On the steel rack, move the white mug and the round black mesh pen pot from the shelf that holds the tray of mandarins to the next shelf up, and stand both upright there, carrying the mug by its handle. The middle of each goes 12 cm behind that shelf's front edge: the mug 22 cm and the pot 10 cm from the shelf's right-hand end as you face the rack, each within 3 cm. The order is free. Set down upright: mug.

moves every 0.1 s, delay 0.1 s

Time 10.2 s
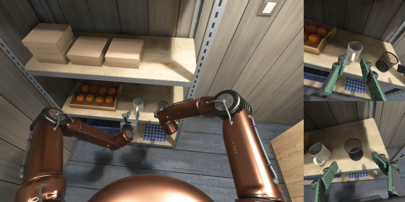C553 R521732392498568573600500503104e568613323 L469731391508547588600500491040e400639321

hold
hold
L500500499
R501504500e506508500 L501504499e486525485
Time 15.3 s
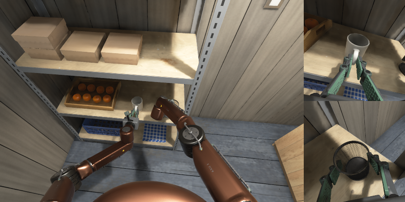C553 R538745413544566561581500441079e541652309 L470740401509546589600500490014e407693279

R499487498 L500487497
R499482497 L500481497
R499482496 L500480496
R499485496 L500483497
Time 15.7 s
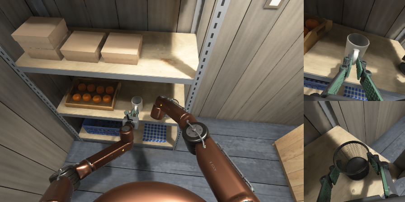C553 R537741413544566561581500442078e546648311 L470737400509547588600500490014e405692279

R500490498500500500500 L500489498
hold
hold
L500498499502500500500
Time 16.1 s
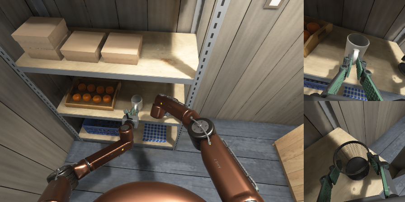C553 R537738412544566561581500442078e550645313 L470734400509546588600500490014e404691279

hold
hold
hold
R498494497 L501494497501501500500
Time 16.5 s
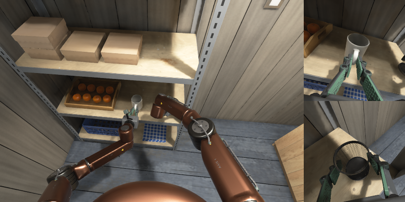C553 R537738412544566561581500442078e550645313 L470733400509546589600500490014e404692279

R496488494500499500500 L501487493501503500500e487493501
R494477488 L502476486501507500500e476488500
R493467481500498500500 L503466480501510500500
R492457474 L505455473501514500500
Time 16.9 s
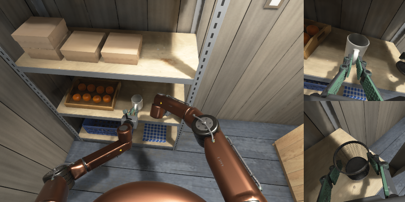C553 R536733410543565562582500443078e553641314 L470729397513546588599500486014e400690279

R491448468500498500500 L506446467501517500500
R490442464499498500500 L506440464501519500500e448458500
R491440463499498500500 L506438463501519500500e448451502
R492439462499498500500 L507437464501519500500
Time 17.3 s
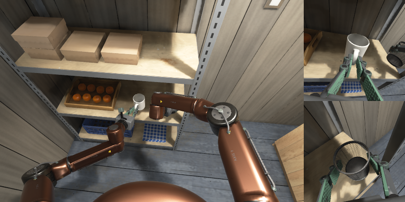C553 R533717400541565564584501445078e565626318 L472712387529546584595500467014e385680278

R493440463499498500500 L507437465501519500500
R494439463499498500500e522455497 L507436466501519499500
R495438464500498499500 L507435467501518499500
R496438466500498499500 L507434469501517499500
